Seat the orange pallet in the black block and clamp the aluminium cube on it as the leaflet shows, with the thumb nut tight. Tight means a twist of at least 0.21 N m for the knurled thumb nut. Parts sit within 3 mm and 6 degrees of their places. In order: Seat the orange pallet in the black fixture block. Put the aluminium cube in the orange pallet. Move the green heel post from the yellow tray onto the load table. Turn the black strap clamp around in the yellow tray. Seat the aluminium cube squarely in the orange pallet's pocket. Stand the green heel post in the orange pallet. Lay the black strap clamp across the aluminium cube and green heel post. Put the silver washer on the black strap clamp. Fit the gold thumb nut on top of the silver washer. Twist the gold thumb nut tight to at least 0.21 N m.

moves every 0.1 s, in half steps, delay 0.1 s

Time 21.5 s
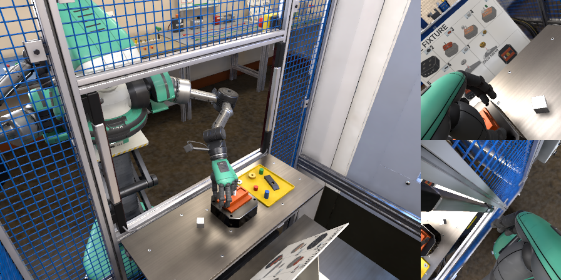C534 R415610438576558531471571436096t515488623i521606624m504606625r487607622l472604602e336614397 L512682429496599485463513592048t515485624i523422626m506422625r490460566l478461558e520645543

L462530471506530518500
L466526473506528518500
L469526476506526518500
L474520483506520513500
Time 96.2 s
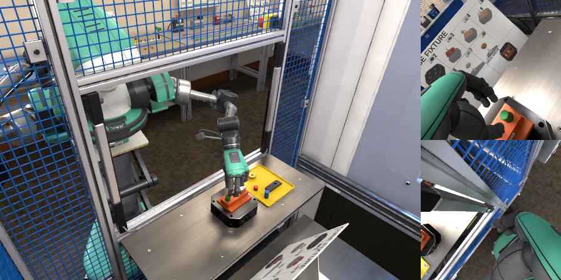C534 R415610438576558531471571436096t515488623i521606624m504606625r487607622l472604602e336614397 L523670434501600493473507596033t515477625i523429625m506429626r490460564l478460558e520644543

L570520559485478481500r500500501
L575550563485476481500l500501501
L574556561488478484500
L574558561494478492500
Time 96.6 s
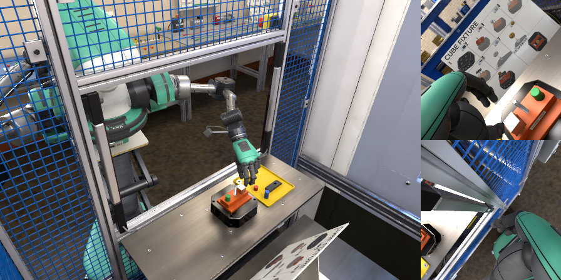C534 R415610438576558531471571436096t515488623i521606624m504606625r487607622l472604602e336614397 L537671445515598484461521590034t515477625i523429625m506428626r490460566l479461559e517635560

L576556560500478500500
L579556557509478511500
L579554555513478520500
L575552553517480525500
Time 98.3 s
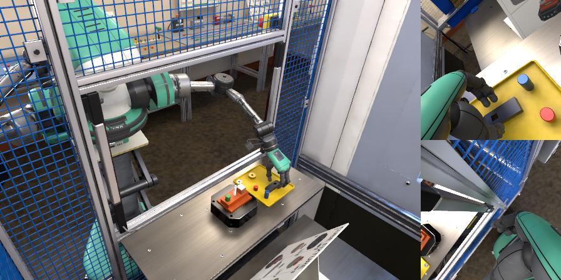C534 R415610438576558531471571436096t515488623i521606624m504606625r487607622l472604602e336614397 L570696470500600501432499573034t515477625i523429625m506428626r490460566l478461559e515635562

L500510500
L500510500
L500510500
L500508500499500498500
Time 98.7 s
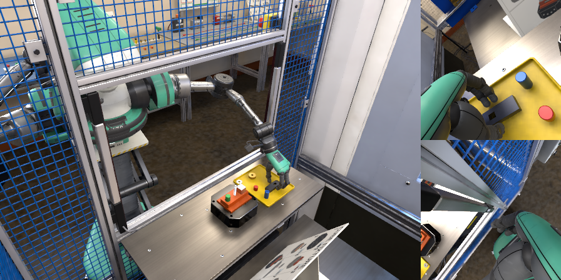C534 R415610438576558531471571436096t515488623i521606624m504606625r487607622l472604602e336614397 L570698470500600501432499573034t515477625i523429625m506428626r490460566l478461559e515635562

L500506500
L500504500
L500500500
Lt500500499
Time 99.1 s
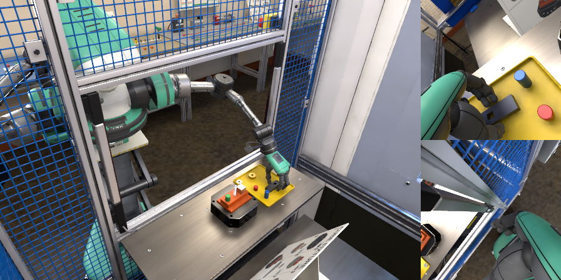C534 R415610438576558531471571436096t515488623i521606624m504606625r487607622l472604602e336614397 L570699470500600500432500573034t515477625i523429625m506429626r490460566l478461559e515636562

Lt500501499
hold
Lm501500500
hold
Li500501500m501501500
Lt500496501i500505500m500505500
hold
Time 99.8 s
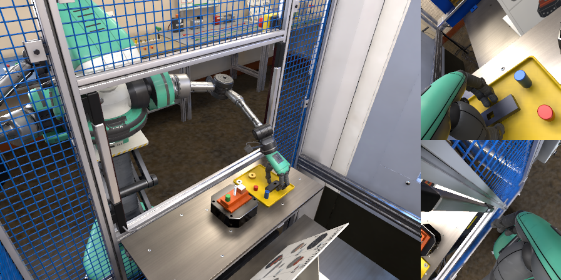C534 R415610438576558531471571436096t515488623i521606624m504606625r487607622l472604602e336614397 L570699470500600500432500573034t515478624i523429625m507429625r490460566l478461559e515636562

Lt500496500i500505500m499505500
Lt500494500i500505500m500505500
Lt500494500i500505500m500505500
Lt500498500i500501500m500501500
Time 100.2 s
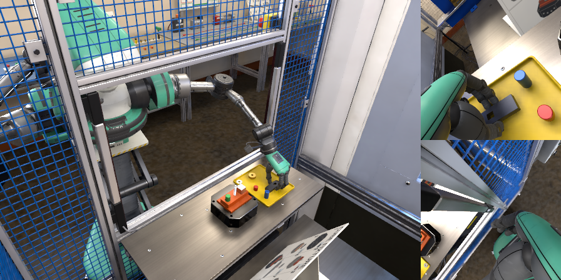C534 R415610438576558531471571436096t515488623i521606624m504606625r487607622l472604602e336614397 L570699470500600500432500573024t515474625i524435626m506435626r490460566l478461559e515636562

L498500501t501487496i499505498m499505497r500500499l501499499
Lt502477492i498510496m499510495r500500497l501500497
Lt503472489i498514495m499514494l501500497
Lr500500497l501500497
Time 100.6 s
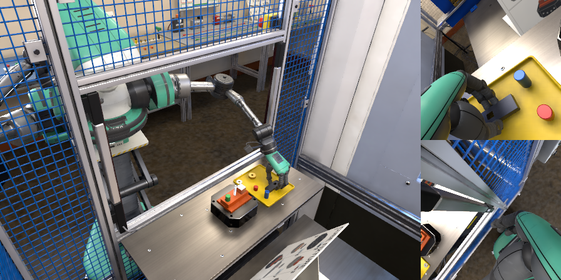C534 R415610438576558531471571436096t515488623i521606624m504606625r487607622l472604602e336614397 L570699470500600500432500573021t515471624i523436625m506436625r490460564l479461557e515636562

Lt503473490i498515495m500515494r500500497l501500498
Ll500500498
Lr500500497l500500498
hold
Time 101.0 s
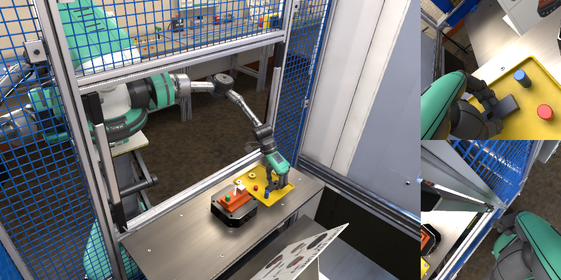C534 R415610438576558531471571436096t515488623i521606624m504606625r487607622l472604602e336614397 L570699470500600500432500573020t515471624i523436625m507436625r490460560l479461554e515635562

Lm499514494r500499497l500499498
L500494500
L500486500
L500474500t502473490r500499498l500499499
L500460500
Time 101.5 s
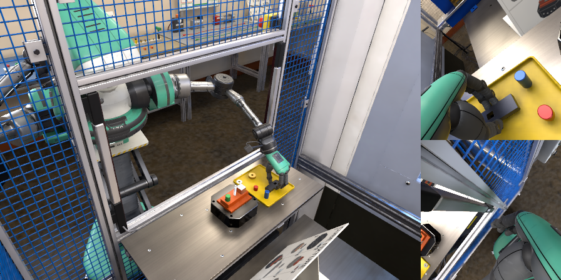C534 R415610438576558531471571436096t515488623i521606624m504606625r487607622l472604602e336614397 L570698470500600500432500573020t515471624i523436625m507436625r490459558l479460552e515635562

L495436497
L487414490r499498499l500499499
L467412475
L446424458
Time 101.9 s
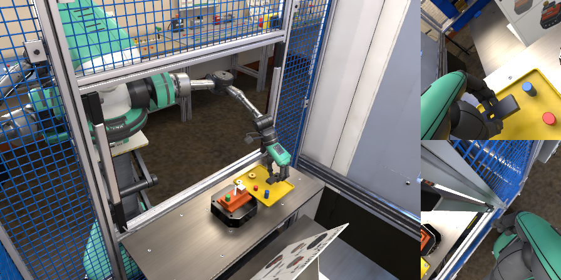C534 R415610438576558531471571436096t515488623i521606624m504606625r487607622l472604602e336614397 L569686469500600500432500573020t515471624i523436625m507436625r490458556l478459551e515632563

L429444446501498502500
L422458440
L419464437502498499500
L417466438
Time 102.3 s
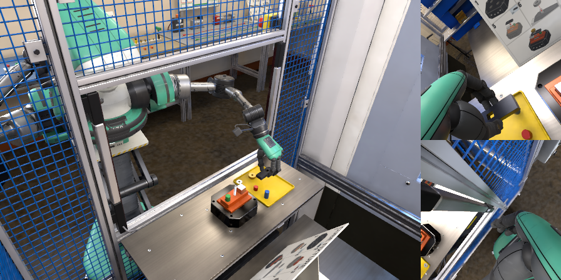C534 R415610438576558531471571436096t515488623i521606624m504606625r487607622l472604602e336614397 L555673459500600501431499573020t515471624i523436625m507436625r490457556l478458551e517635558

L417466438500498500500
L417466438
L422472440
L425484444e504518425
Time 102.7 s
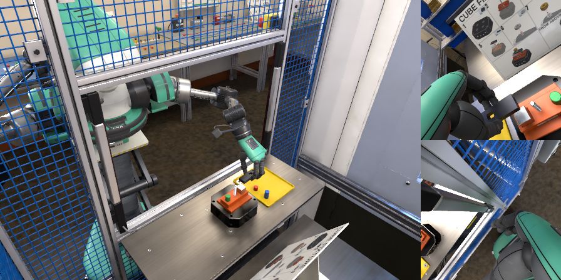C534 R415610438576558531471571436096t515488623i521606624m504606625r487607622l472604602e336614397 L538666446501600501430500572020t515471624i523436625m507436625r490457556l478458551e520644545

L446502461500498500500
L475522481
L495524497
hold
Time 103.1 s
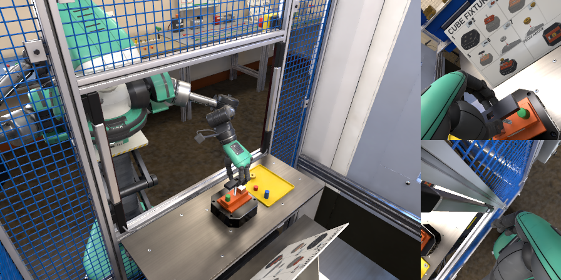C534 R415610438576558531471571436096t515488623i521606624m504606625r487607622l472604602e336614397 L526666437501600501430500571020t515471624i523436625m507436625r490457556l478458551e520647534

hold
L498498501
hold
L498502501500502500500
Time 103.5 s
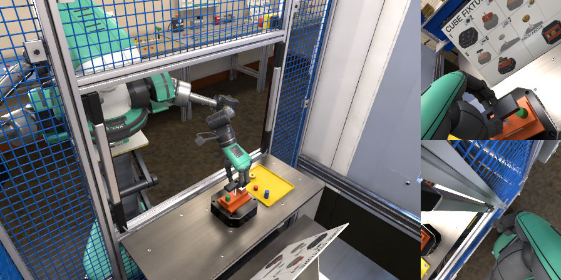C534 R415610438576558531471571436096t515488623i521606624m504606625r487607622l472604602e336614397 L526668437501600501430500571020t515471624i523436625m507436625r490457556l478458551e520648535

L498506501500504500500
L500506503
L498504501
L498502501i499514496
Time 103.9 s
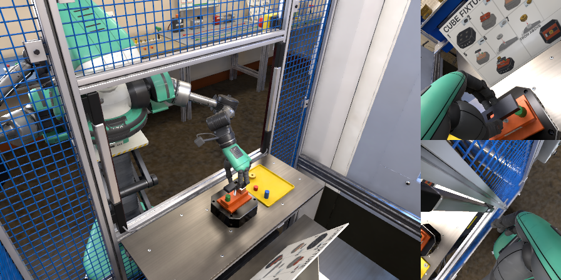C534 R415610438576558531471571436096t515488623i521606624m504606625r487607622l472604602e336614397 L526669437501600501431500572020t515471624i523436625m507436625r490457556l478458551e519648536

L500504500
L500504500
L500506500
L498508501
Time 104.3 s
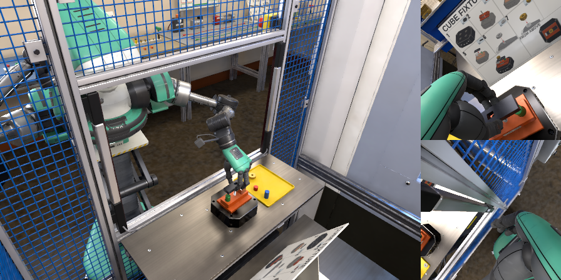C534 R415610438576558531471571436096t515488623i521606624m504606625r487607622l472604602e336614397 L526670437501600501431500572020t515471624i524436625m507436625r490457556l478458551e519648536

L498510501
L500510500
L500510500
L500508500
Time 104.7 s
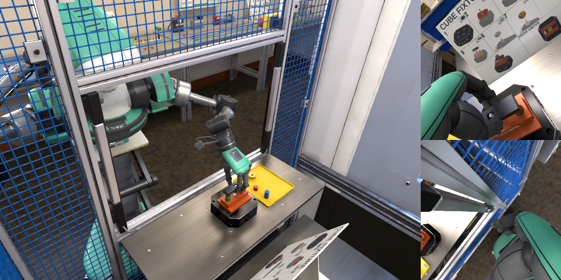C534 R415610438576558531471571436096t515488623i521606624m504606625r487607622l472604602e336614397 L526673437501600501431500572020t515471624i524436626m507436625r490457556l478458551e519649536

L500508500
L500508500
L498508501
L498506501
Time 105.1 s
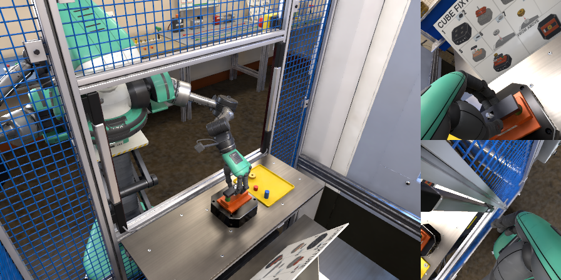C534 R415610438576558531471571436096t515488623i521606624m504606625r487607622l472604602e336614397 L526675437501600501431500572020t515471624i524436626m507436625r490457556l478458551e519649537

L498506501
hold
hold
L500498500
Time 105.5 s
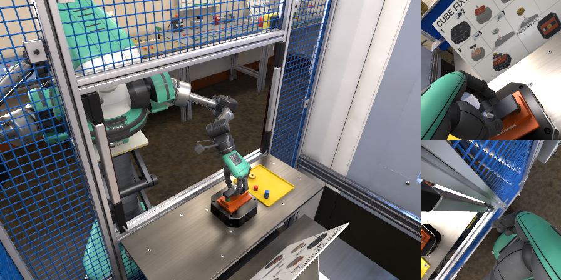C534 R415610438576558531471571436096t515488623i521606624m504606625r487607622l472604602e336614397 L526676437501600501431500572020t515471624i524436625m507436625r490457556l478458551e519650537

hold
hold
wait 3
Lt502486496i499507498m499507497
Lt500499500i500501500m500501500
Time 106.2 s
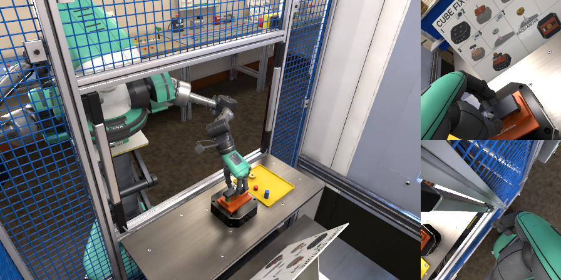C534 R415610438576558531471571436096t515488623i521606624m504606625r487607622l472604602e336614397 L526676437501600501431500572020t515471624i524436625m507436625r490457556l478458551e519650537

Lt500501500i500499500m500499500
Lt500501500i500498500m500498500
Lt500501500i500498500m500498500
L500498500t500502500i500497500m500497500
Lt500506500i500494500m500494500r500502504l500501503
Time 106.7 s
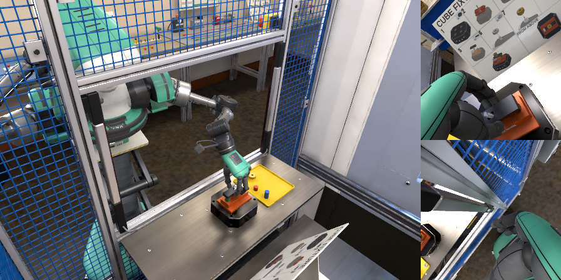C534 R415610438576558531471571436096t515488623i521606624m504606625r487607622l472604602e336614397 L526676437501600501431500572025t515474625i524434626m507434626r490457556l478458551e519650537

Lt500504500r500501504
Lr500502507l501502506
Ll501501503
L500496503m499500500r500500503l500500503
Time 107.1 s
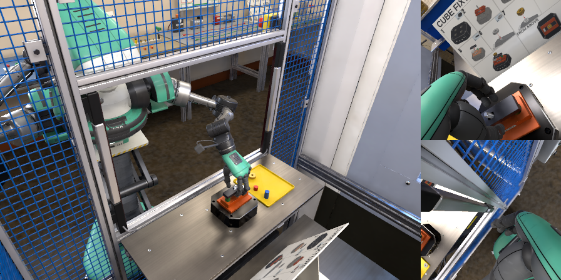C534 R415610438576558531471571436096t515488623i521606624m504606625r487607622l472604602e336614397 L526676437501600501431500572035t515479625i524428626m507428626r490459560l478460554e519650537

L500474503r500500502l500500502
L502452509498498497500r500500502
L507460535490492490500
L514488566482486484500r500500502l501500501
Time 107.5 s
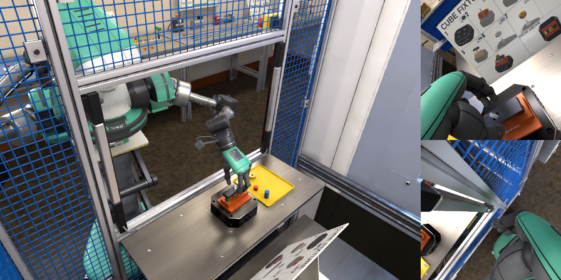C534 R415610438576558531471571436096t515488623i521606624m504606625r487607622l472604602e336614397 L526671438502600500431501572036t515479625i524428626m506428626r490459564l478460558e519648537

L518516588479482481500
L518534593482480484500
L519544595490480490500l500501501
L521550593496480495500
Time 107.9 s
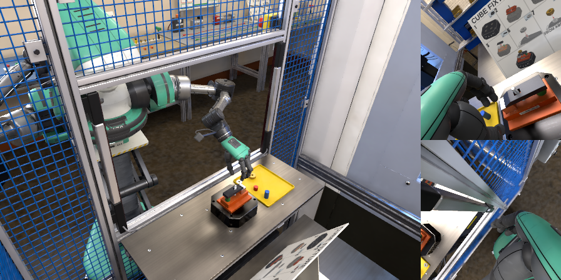C534 R415610438576558531471571436096t515488623i521606624m504606625r487607622l472604602e336614397 L530673454515598488423519561036t515479625i524428626m506428626r490459566l479460559e516636560

L520552586502480499500
L517552576503482500500
L513550548501488502500
L506542521501494502500
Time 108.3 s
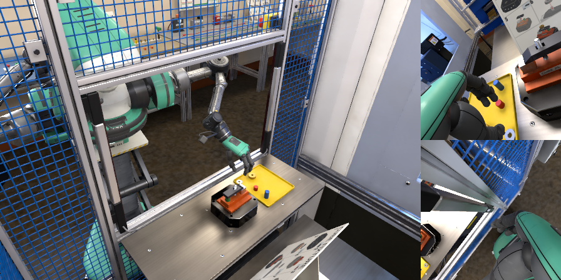C534 R415610438576558531471571436096t515488623i521606624m504606625r487607622l472604602e336614397 L535684472519598489416522550036t515479625i524428626m506428626r490459566l478461560e510615572

L501526504
hold
hold
hold
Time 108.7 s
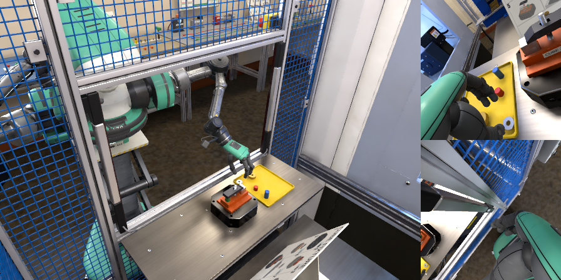C534 R415610438576558531471571436096t515488623i521606624m504606625r487607622l472604602e336614397 L535690475518598490415521548036t515479625i524428626m506428626r490459566l478461560e510616572

hold
Lt500499500
Lt515493500i500490500m500495501r500501501
Lt540475493i502465496m500474503r500500517l500500504
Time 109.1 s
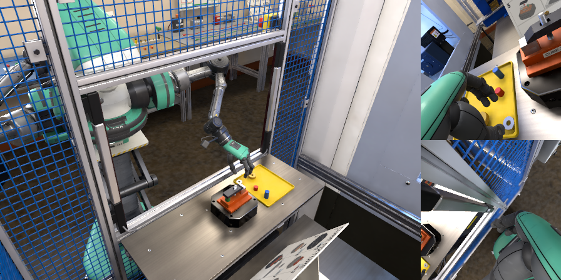C534 R415610438576558531471571436096t515488623i521606624m504606625r487607622l472604602e336614397 L535689475518598490415521548036t515478625i524428626m506428626r490459566l478461560e510616572

Lt550455478i502441482m500449498r497473548l497492530
Lt536441462i502447477m499438484r493421545l487457544
Lt502440455i501465476m498453480r493403514l479427526
Lt487459468i500485486m498475484r496425483l484430498
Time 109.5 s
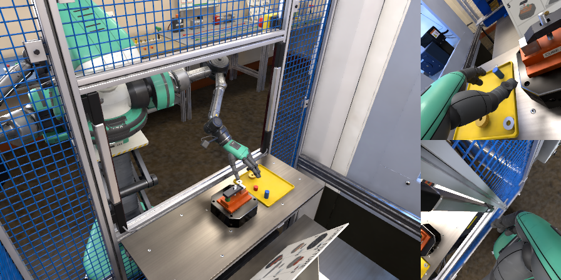C534 R415610438576558531471571436096t515488623i521606624m504606625r487607622l472604602e336614397 L535689475518598490415521548044t571426597i527367608m506368619r485409621l470439602e510616572

Lt491483486i499497497m499489491r500474487l494463487
Lt497498500i496508508m500502501r500496497l500485489
Lt498515510i491538526m499543518r501520512l501502501
Lt488529514i491569527m500589502r504570511l506538513
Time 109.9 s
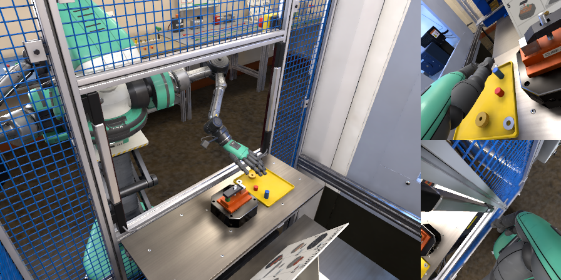C534 R415610438576558531471571436096t515488623i521606624m504606625r487607622l472604602e336614397 L535689475518598490415521548025t559399577i524364605m504356611r483363605l460382590e510616572

Lt476541508i494575516m502592465r506593477l515573496
Lt468543495i499556501m503556453r506571451l516569467
Lt477529493i501527496m502517469r503528454l505537459
Lt488514494m500502492l505508475
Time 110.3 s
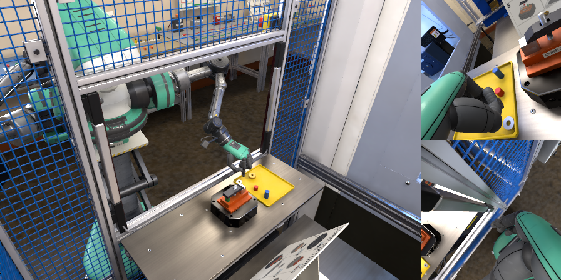C534 R415610438576558531471571436096t515488623i521606624m504606625r487607622l472604602e336614397 L535689475518598490415521548000t531445585i516445626m506455583r490460578l473460577e510616572

Lt495504498i501506498m500501494r500500494l503500491
L500502500t499502499m500500495l501500496
L498516504502500503500t498502499
L495530509502500506500i500499500
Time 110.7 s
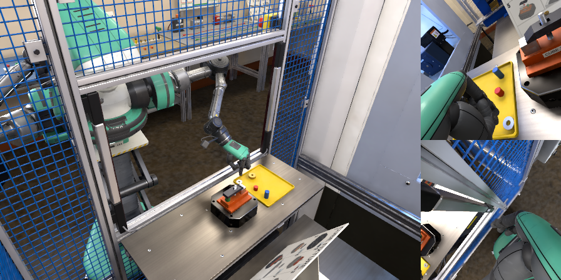C534 R415610438576558531471571436096t515488623i521606624m504606625r487607622l472604602e336614397 L535690475518598490415521548000t523455581i517453624m506457575r490460567l477461560e510616572

L495532507i500498501
L497526502501500502500t499500500i500498501
L498514501
hold
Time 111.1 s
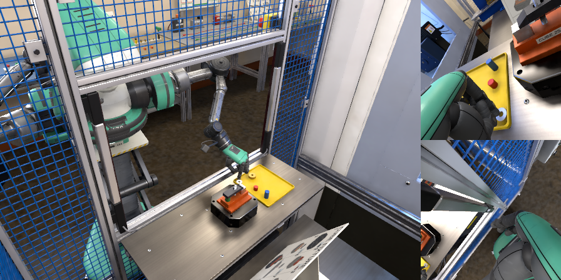C534 R415610438576558531471571436096t515488623i521606624m504606625r487607622l472604602e336614397 L534696476515598492414517548000t522456580i518452625m506456575r490460567l477461560e511619571

L500500500
hold
hold
L503502500
L506506501
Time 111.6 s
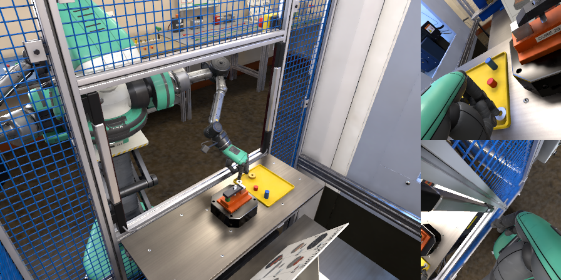C534 R415610438576558531471571436096t515488623i521606624m504606625r487607622l472604602e336614397 L534696476515598492414518548000t521456580i518452625m506456575r490460567l477461560e511619571

L506508501
L503506500
L500506500
L499506498
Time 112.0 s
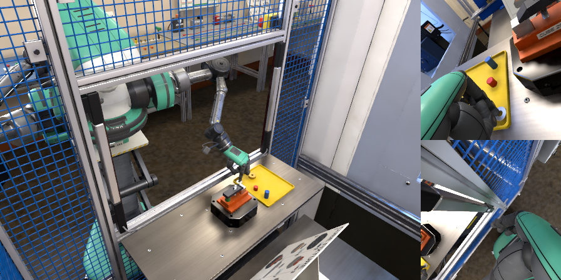C534 R415610438576558531471571436096t515488623i521606624m504606625r487607622l472604602e336614397 L536698476515598492414517548000t521456580i518452625m506456575r490460567l477461560e511620571

L500506500
L500500500
hold
hold
